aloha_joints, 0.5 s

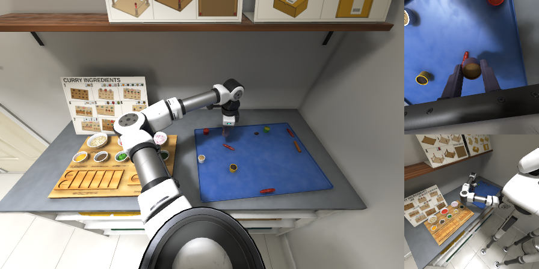R joints -39 90 87 103 89 93 31, 728 -114 98, 0 0 -100, 100 -9 0, 31. Torso joints 678. Base. Head 0 48. Camera 248 0 608, 67 0 -74, 0 -100 0
[-0.674, 1.567, 1.511, 1.805, 1.561, 1.628, 0.533, 0.28, 0.678, 0.000, 0.000, 0.000, 0.000, 0.837]

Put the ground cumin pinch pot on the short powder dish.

[-1.027, 1.562, 1.483, 2.062, 1.534, 1.650, 0.964, 0.24, 0.670, 0.000, 0.000, 0.000, -0.002, 0.837]
